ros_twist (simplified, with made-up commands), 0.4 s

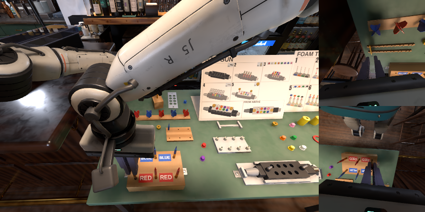R 287 78 986, 0 0 -100, 1 100 0, 6. L 481 195 918, -50 12 -86, 4 -99 -17, 17. Base. Camera 152 1 1350, 72 1 -69, 2 -100 0

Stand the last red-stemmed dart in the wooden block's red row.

right_twist: {linear: {x: 0.000, y: 0.001, z: -0.070}, angular: {x: 0.00, y: 0.00, z: 0.00}}
right_gripper: {position: 0.000}
left_twist: {linear: {x: 0.000, y: 0.015, z: -0.028}, angular: {x: 0.00, y: 0.04, z: 0.02}}
left_gripper: {position: 0.017}
cmd_vel: {linear: {x: 0.000, y: 0.000}, angular: {z: 0.000}}
